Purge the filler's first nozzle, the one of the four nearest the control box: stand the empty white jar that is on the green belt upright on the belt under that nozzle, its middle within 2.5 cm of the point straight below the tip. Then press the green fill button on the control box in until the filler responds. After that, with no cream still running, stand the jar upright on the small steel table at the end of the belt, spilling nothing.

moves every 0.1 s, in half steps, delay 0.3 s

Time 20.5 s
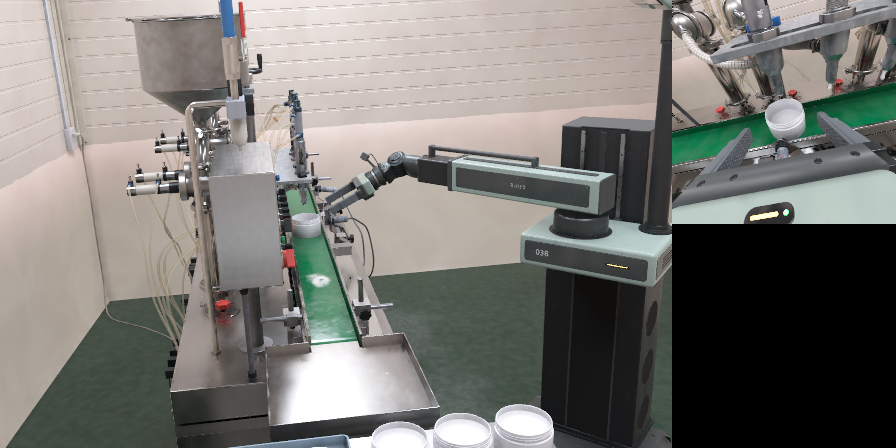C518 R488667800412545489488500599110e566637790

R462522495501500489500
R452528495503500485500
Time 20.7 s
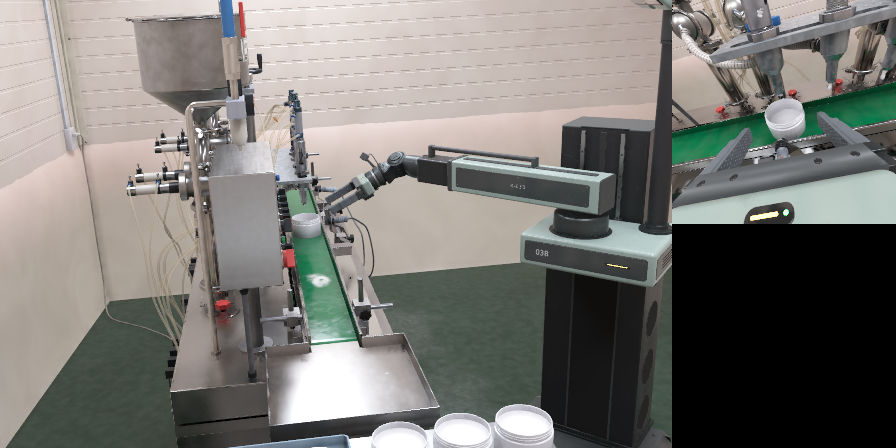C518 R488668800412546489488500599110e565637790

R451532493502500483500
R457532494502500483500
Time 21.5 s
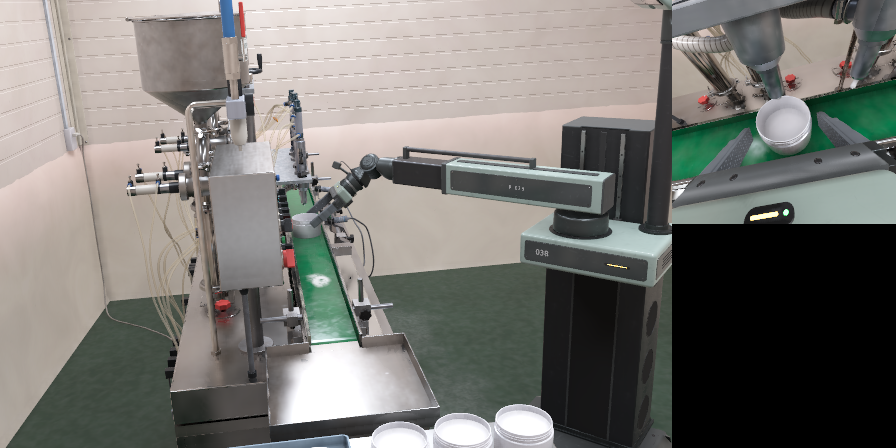C518 R471680797423564491488500599110e541637789

R492508499
hold
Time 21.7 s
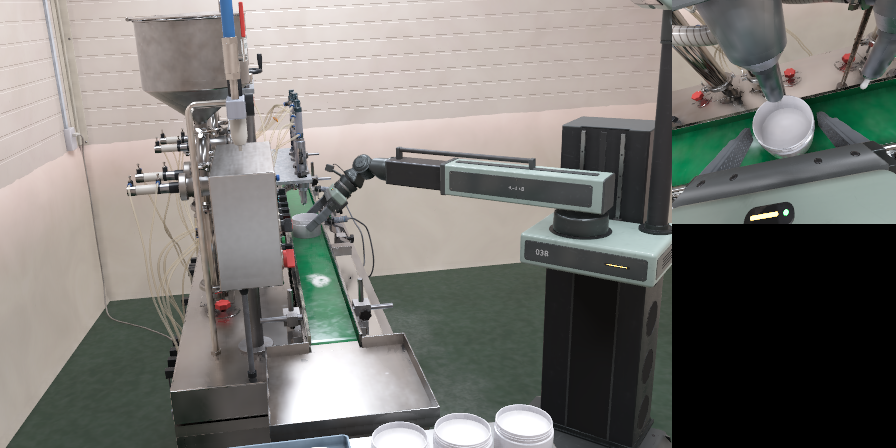C518 R468683797427568491489500599110e537637789

hold
R500500500500500500477
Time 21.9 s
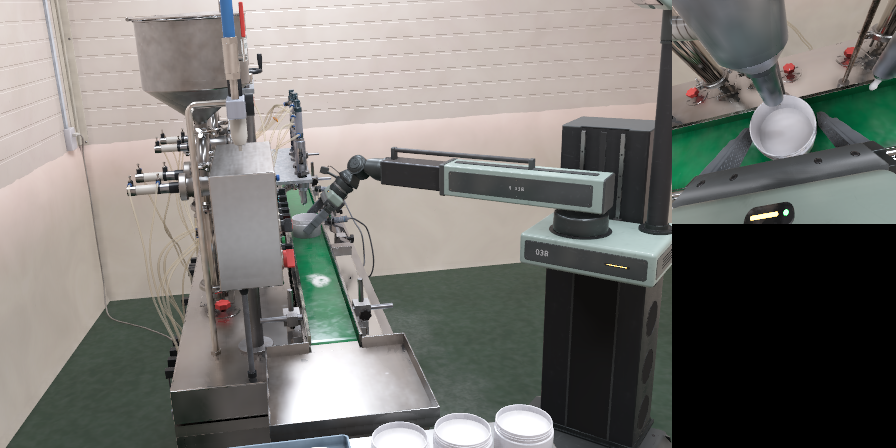C518 R467684797430571492489500599110e535637789

hold
hold
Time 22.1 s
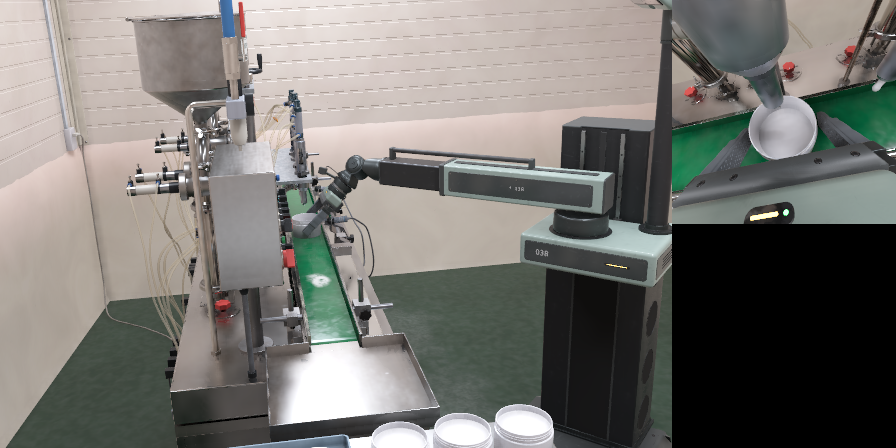C518 R467684797430571492489500599110e535637789

hold
hold
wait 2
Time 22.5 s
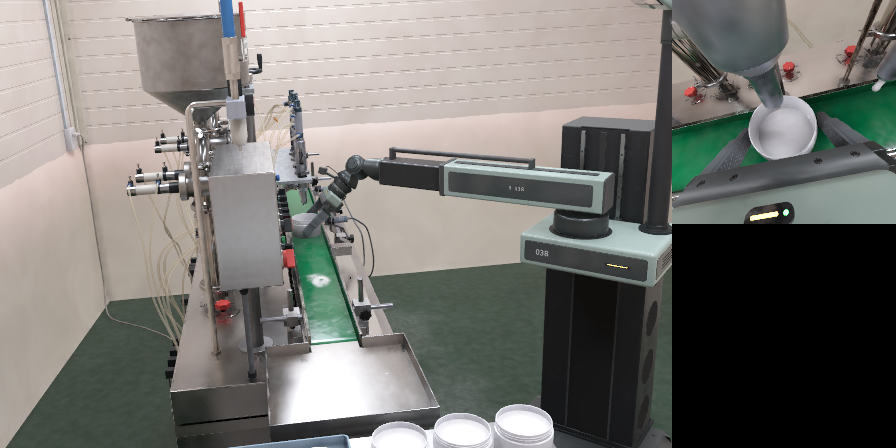C518 R467684797430571492489500599091e535637789

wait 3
R500494500
R500482500e499482498
R502470499e500470497
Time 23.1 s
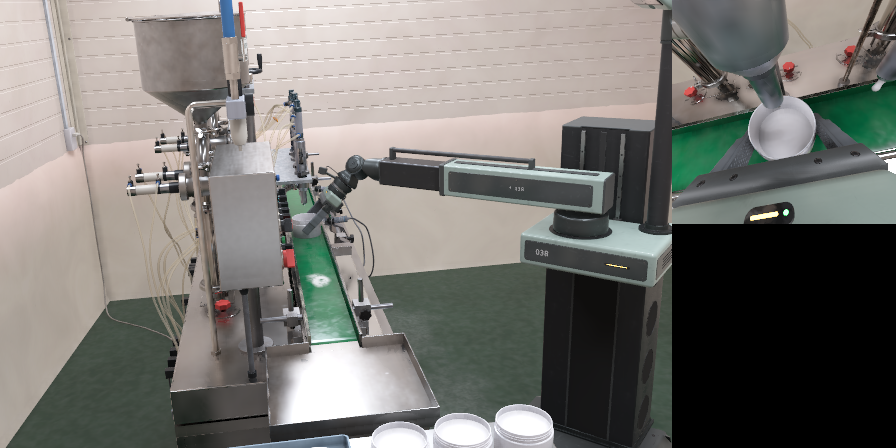C518 R467684797430571492489500599091e535637789

R502466499e500466497
R500472500e500474500
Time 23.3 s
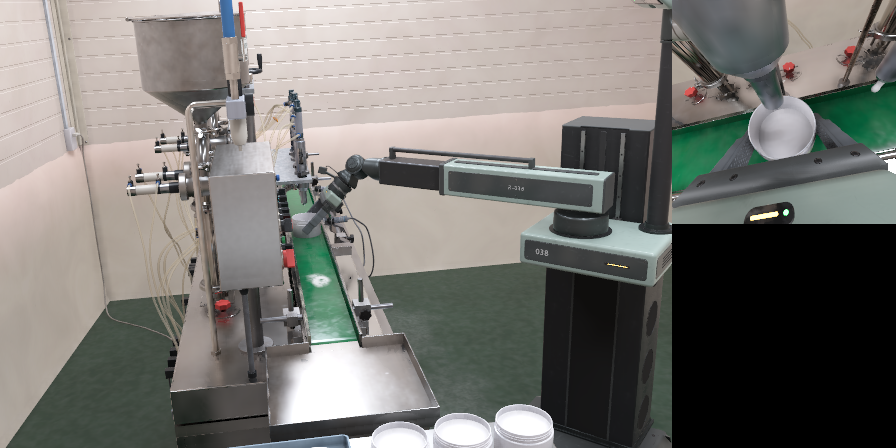C518 R467684797430571492489500599091e535637789

hold
hold
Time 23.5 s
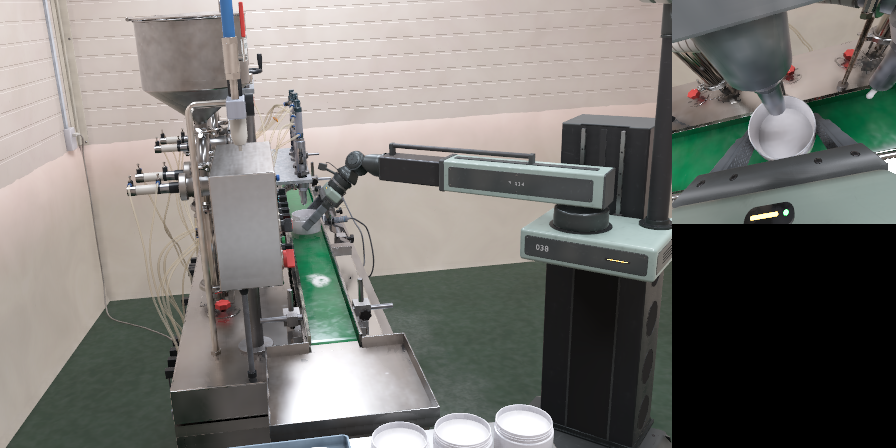C518 R467679797430571492489500599091e535632789

hold
hold
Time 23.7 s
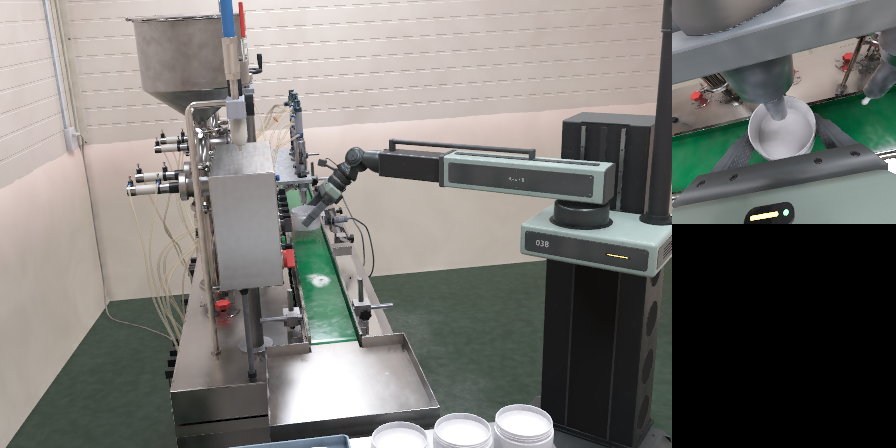C518 R467677797430571492489500599091e535630789

R503500485500498500500
R508500468
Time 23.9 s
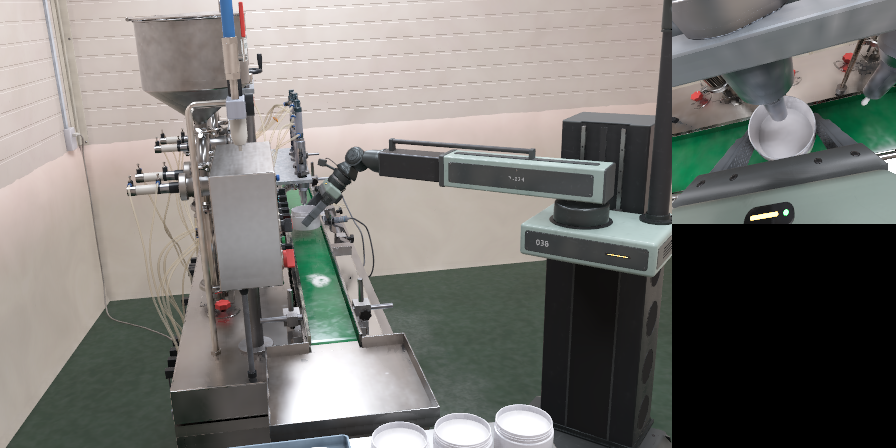C518 R467678797430571492489500599091e535630789

R511498450500496500500
R513498436500492500500
R512500419500490500500
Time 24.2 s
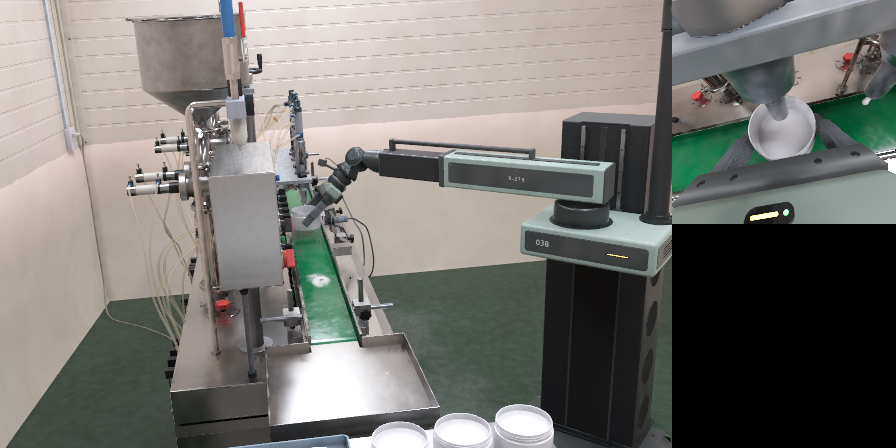C518 R467678796430571491488500599091e535630788

R512500403500490500500
R511498396500490500500
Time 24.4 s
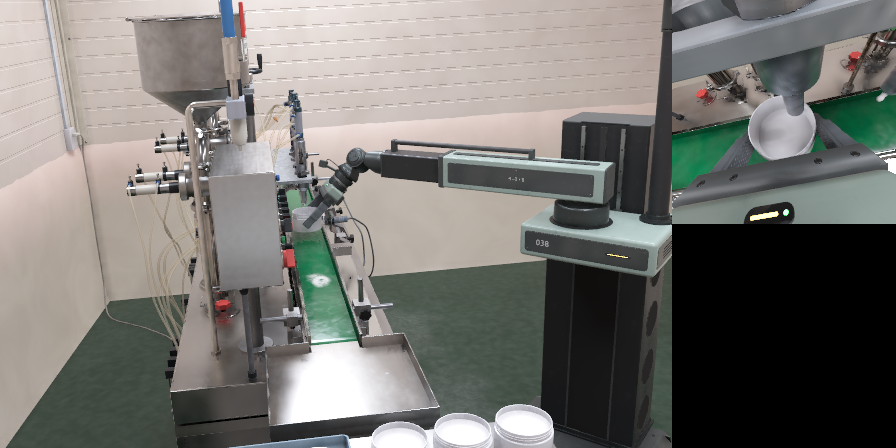C518 R468678791430571490487500599091e536630783

R511496389498488501500
R509496390498488501500
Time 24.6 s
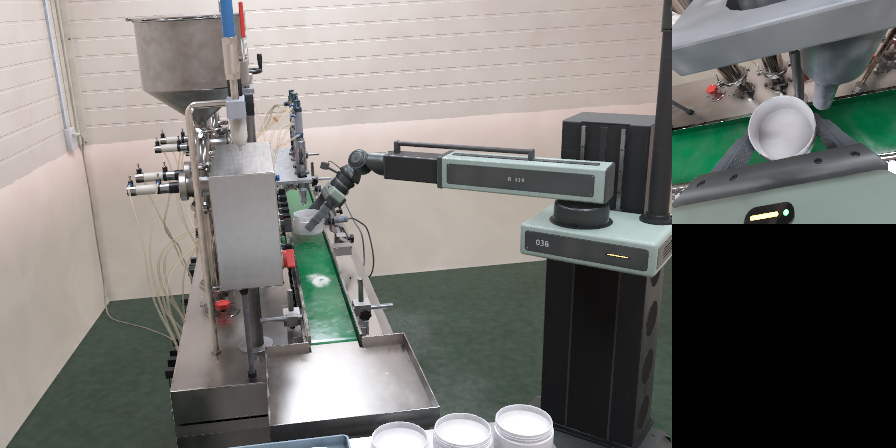C518 R470678779430571488482500598091e539630773

R509496390498488501500
R509494390500488503500
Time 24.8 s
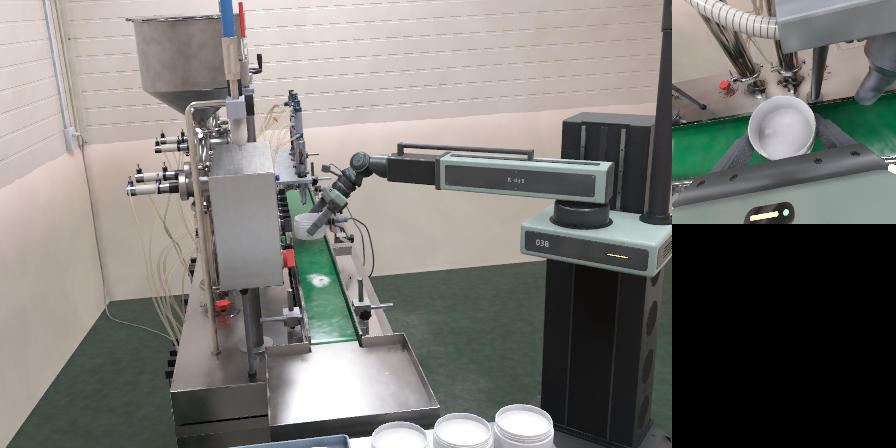C518 R471678767431571485479500598091e540630764

R509494390500488503500
R509494390497488503500
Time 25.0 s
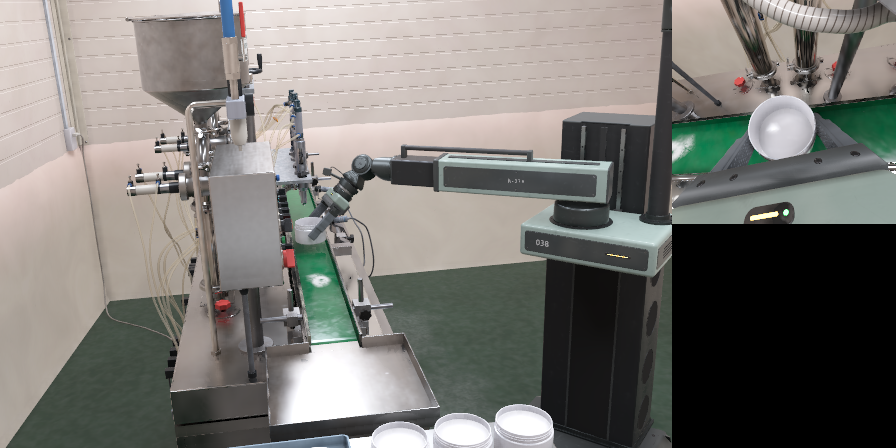C518 R472677755431570482475500597091e542630755

R509492390497488503500
R509492390498488504500
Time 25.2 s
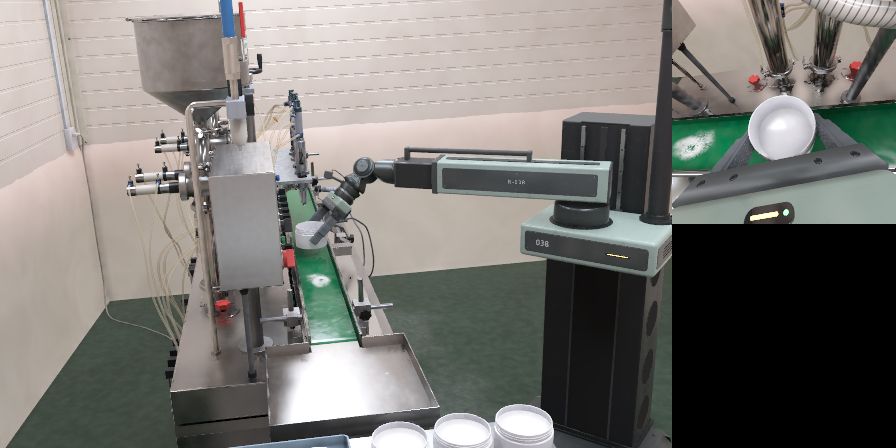C518 R473677743431569479470499596091e543630746

R508492388500488503500
R507494391498488501500
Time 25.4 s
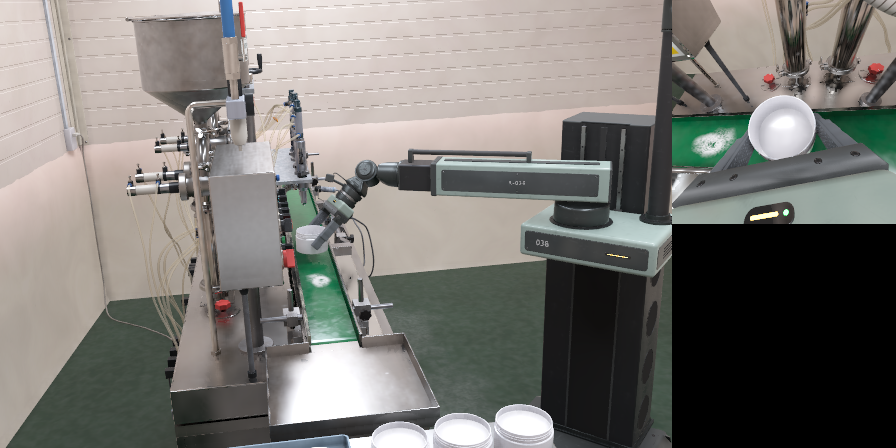C518 R474676734431569476467500595091e544630742

R509494390497488503500
R509492390497488503500
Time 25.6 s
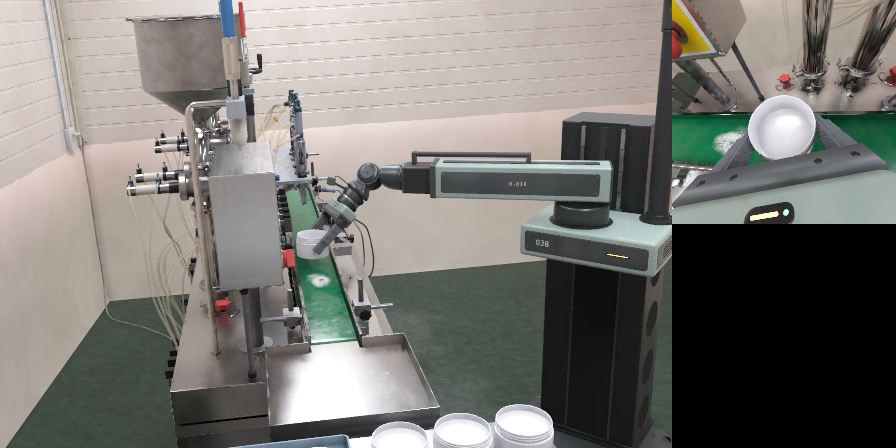C518 R475675719431567473462499593091e546630729

R510494392498488501500
R510494392498488501500
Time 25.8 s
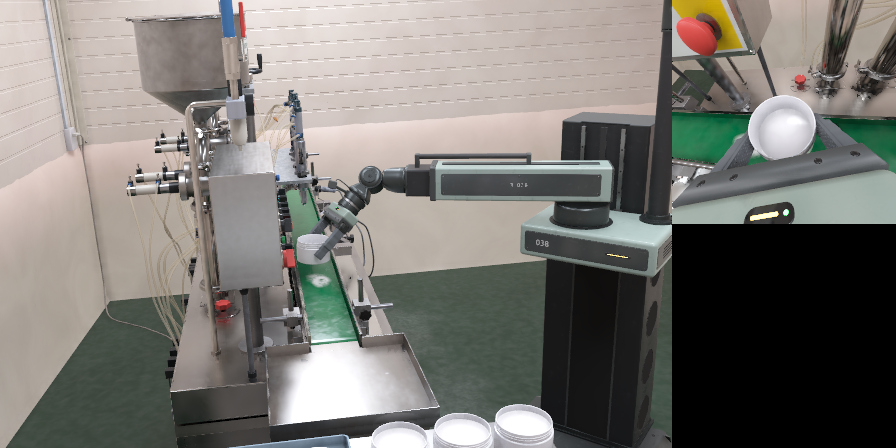C518 R476675707432567469458500591091e546630721

R509494390498488501500
R509494390498488501500
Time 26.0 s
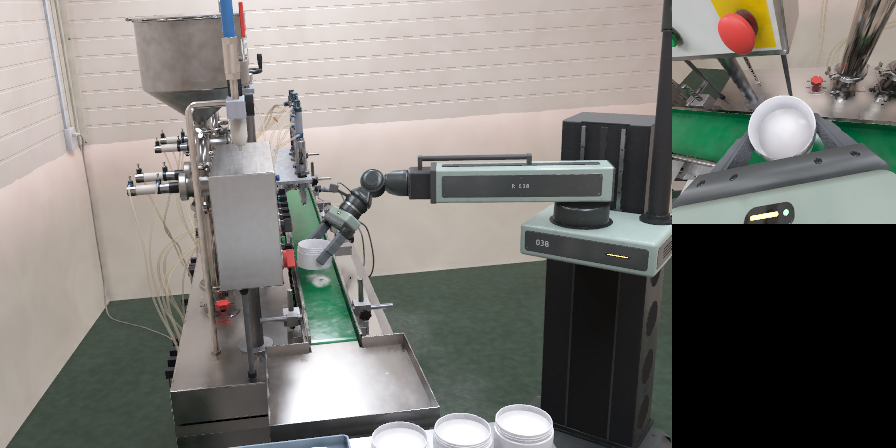C518 R477675694433566466455500589091e547630713

R512496390498488501500
R512496390498488501500
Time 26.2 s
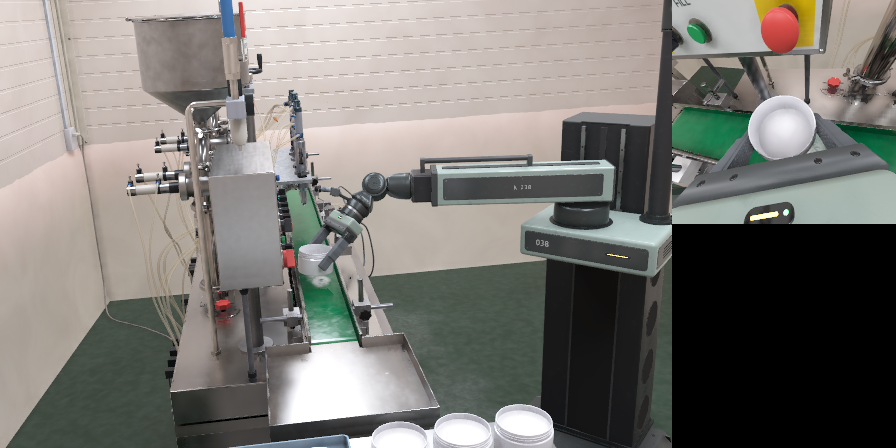C518 R478674685434566464452500588091e547630708

R512496390498488501500
R513496392498488501500
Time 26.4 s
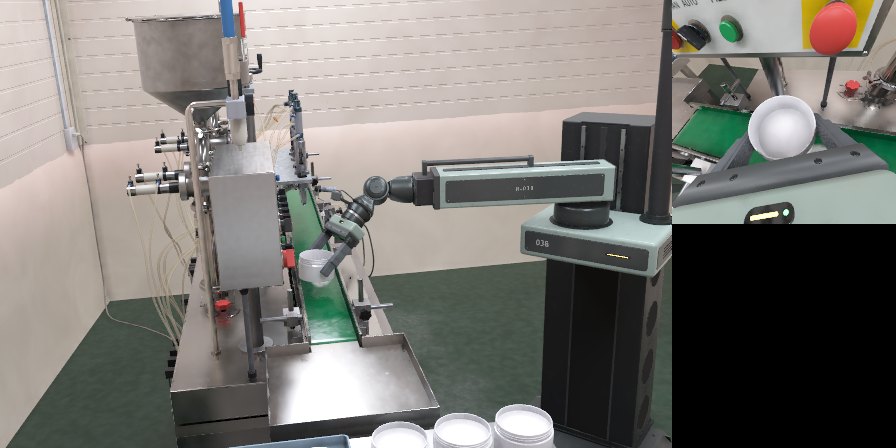C518 R479674673435565461448500586091e548630700

R513496392498488501500
R512498390500488500500
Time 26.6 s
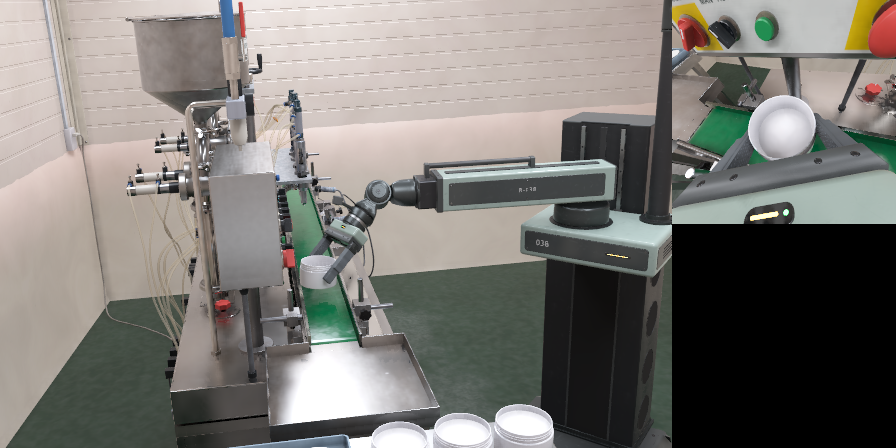C518 R480674661437565458445500583091e548630692

R513500392499488498500
R515500391499488498500
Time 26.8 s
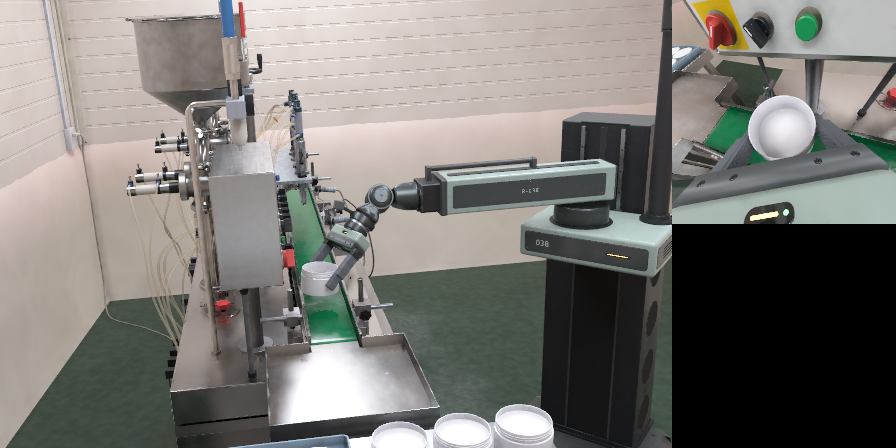C518 R482673646439564454440500580091e548630679

R515500391500488500500
R516500392500488500500
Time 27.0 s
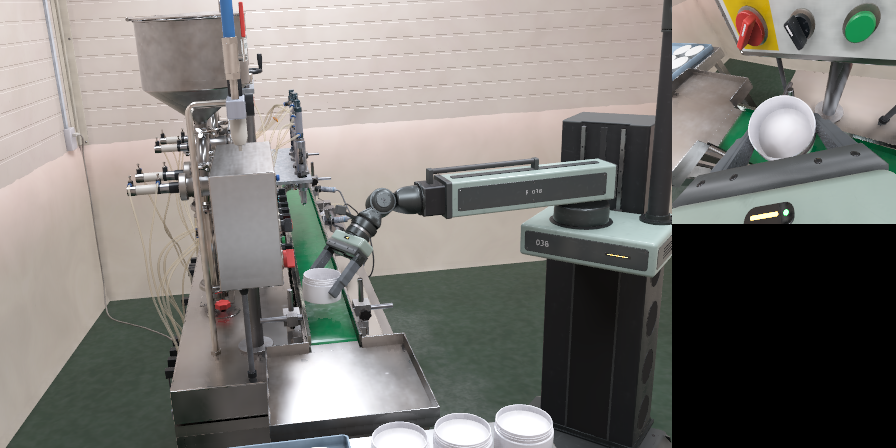C518 R484674634441565452437499577091e548630671

R517500394500488497500
R517502394500488497500
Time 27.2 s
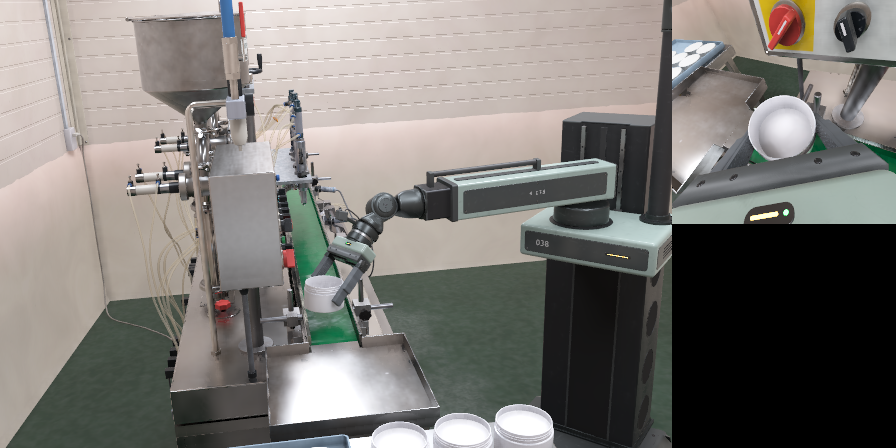C518 R485674622443565450433500575091e547630662

R519504392502488499500
R521508393502488499500
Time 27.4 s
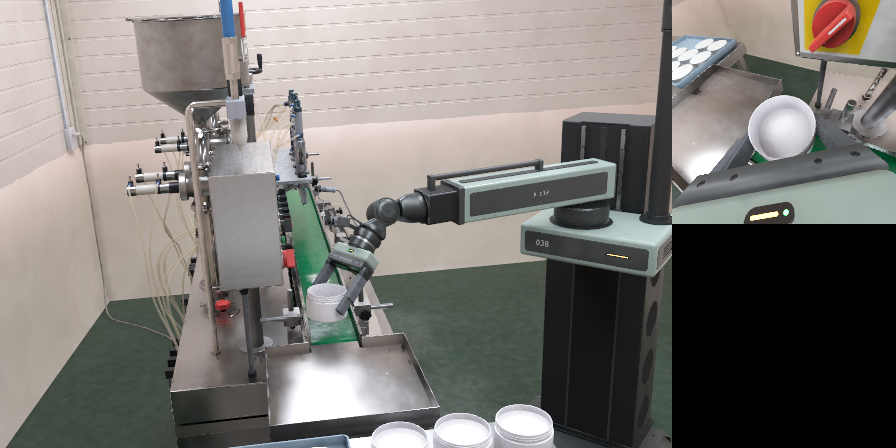C518 R487674613445565448431500572091e547630657

R523508394502488496500
R521508398503488497500
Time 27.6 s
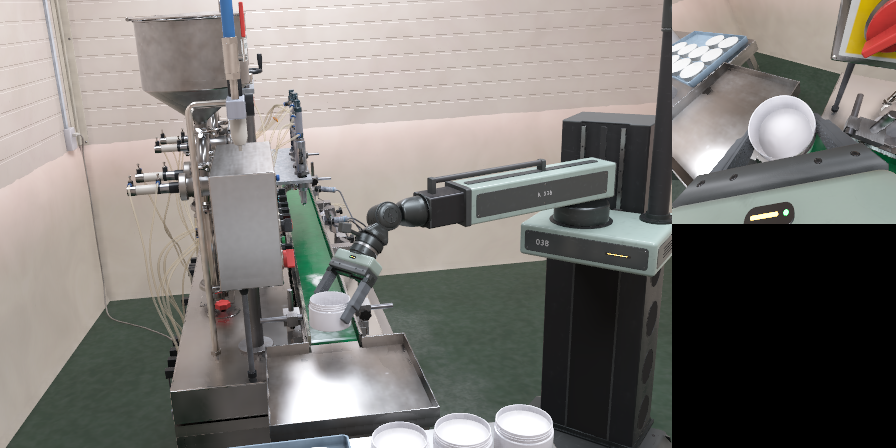C518 R489674598449567446427500569091e546630643

R522506406503490497500
R518506421503492497500
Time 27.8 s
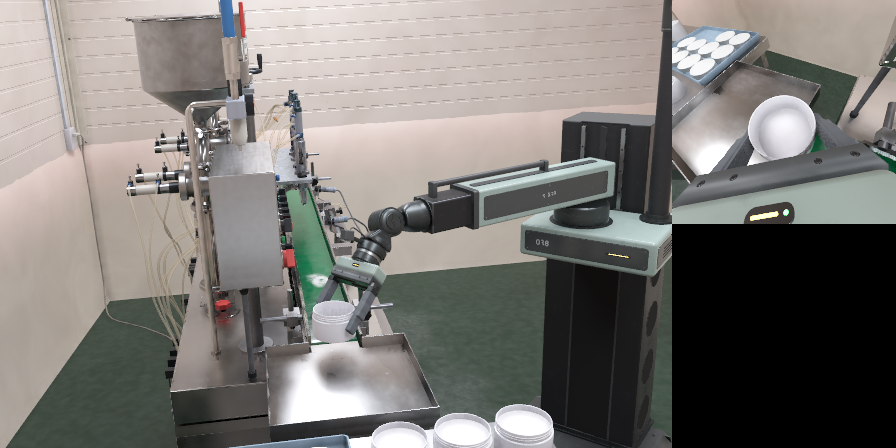C518 R492676586452567444424500565091e545630634

R515504436502492496500
R510502456502494499500
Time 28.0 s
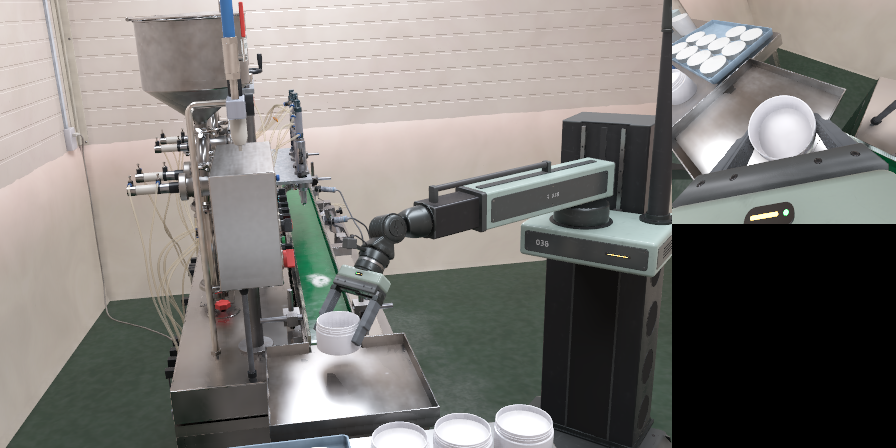C518 R494677575455569443422500562091e545630625

R506500469502496499500
R503500485
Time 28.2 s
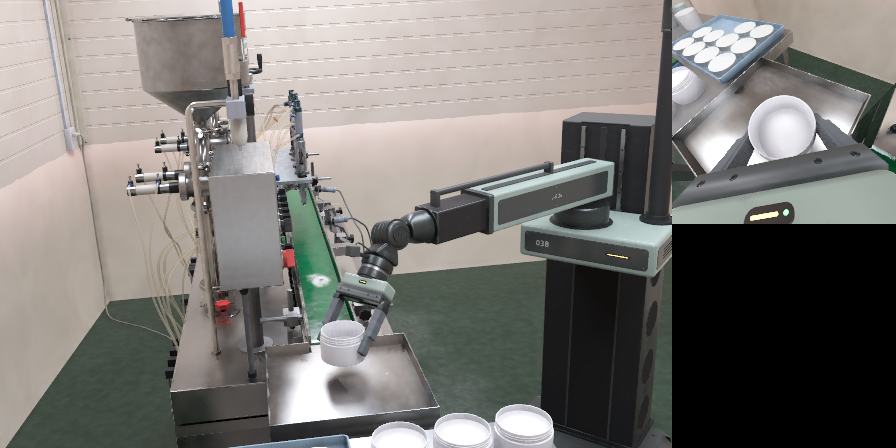C518 R496677567457570443420500560091e545630619

hold
hold
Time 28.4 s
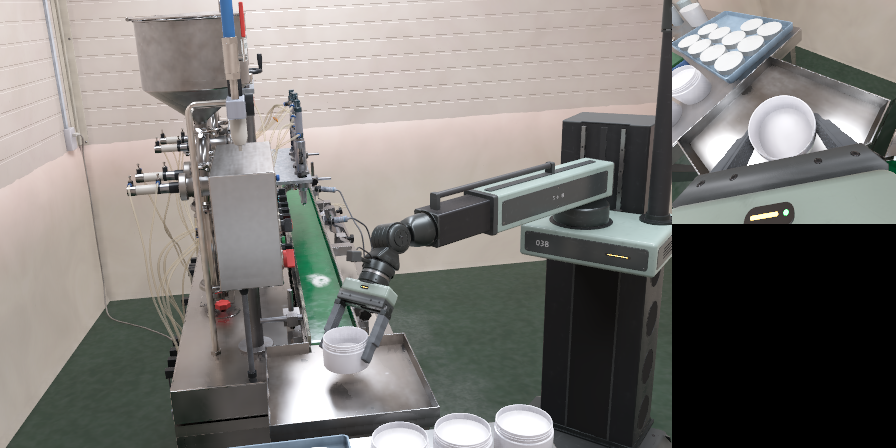C518 R497678562458571443419500558091e545630616

R501498502
hold
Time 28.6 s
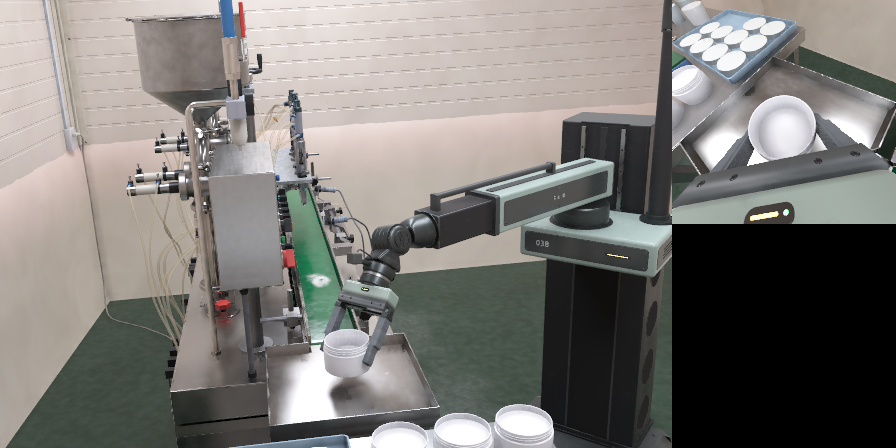C518 R497678561459571443419500558091e544630615

R500508500e500510500
R500524500e500526500
R500536500e500538500
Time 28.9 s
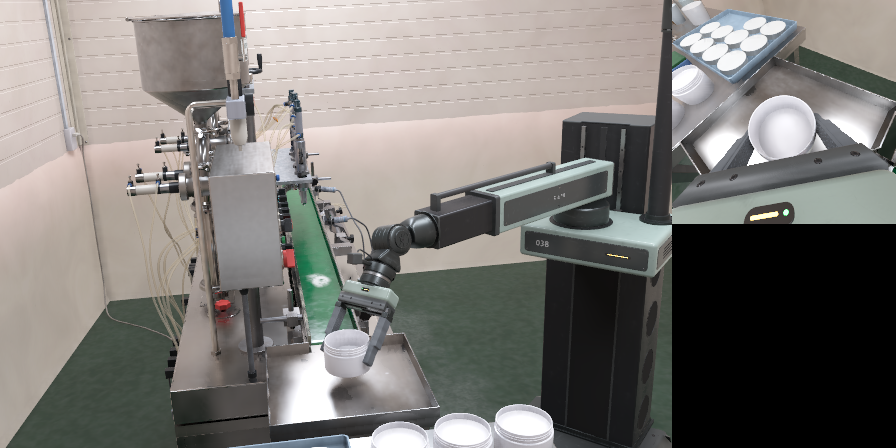C518 R497678561459571442419500558091e544630615

R501536502e501536502
R501522502e500524500
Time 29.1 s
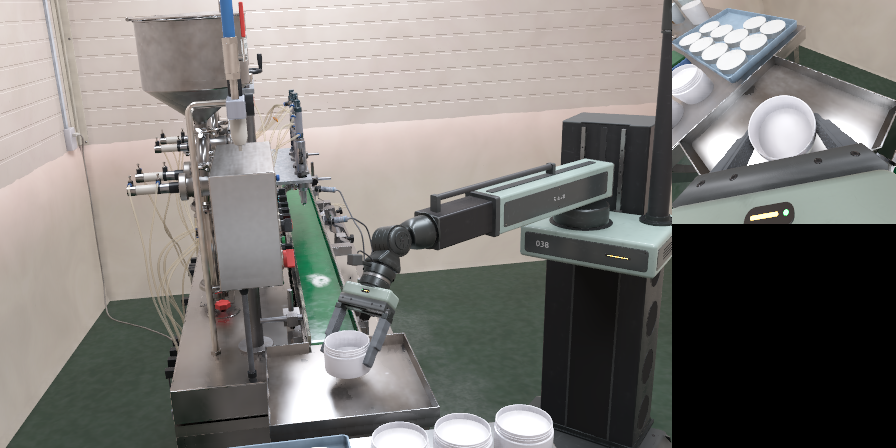C518 R497680561459571443419500558091e544633615

hold
hold
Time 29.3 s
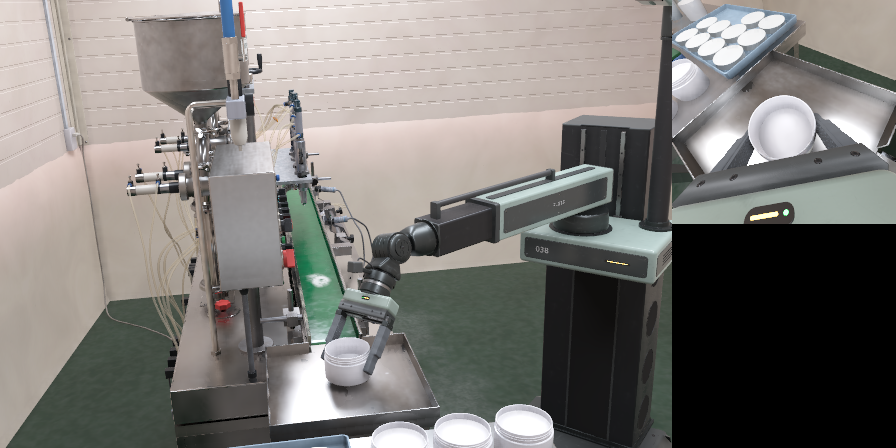C518 R497684561459571443419500558091e544635615

hold
hold
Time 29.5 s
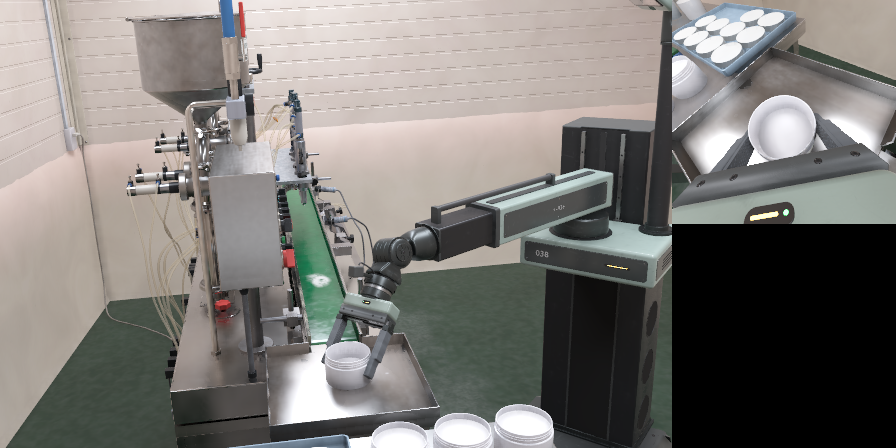C518 R497685561459570442419500558091e545638615

R499504498502500499519
hold
hold
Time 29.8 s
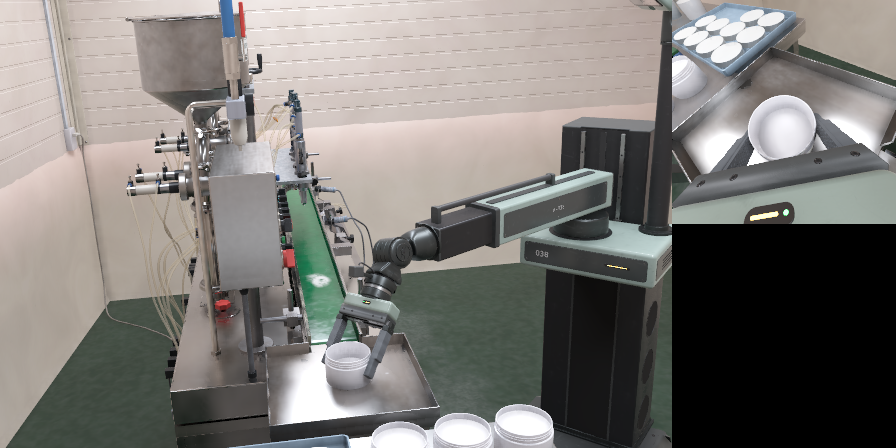C518 R497685561459571442419500558091e545638615

hold
hold
hold
